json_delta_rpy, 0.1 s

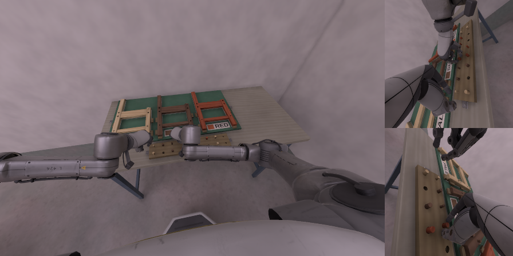R 555 -20 21, 23 -22 -95, 70 72 0, 9, tips 16 33 134, 17 68 136, 7 48 80, -11 43 71. L 506 159 87, 25 20 -95, -62 78 0, 10, tips 15 -32 135, 17 -69 136, 7 -47 80, -10 -43 71. Base. Camera 131 -12 638, 63 -11 -77, -17 -98 0

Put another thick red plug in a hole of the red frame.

{"right": {"grip": 0.02, "index": {"index_x": 0.0, "index_y": -1.7, "index_z": 0.1}}}
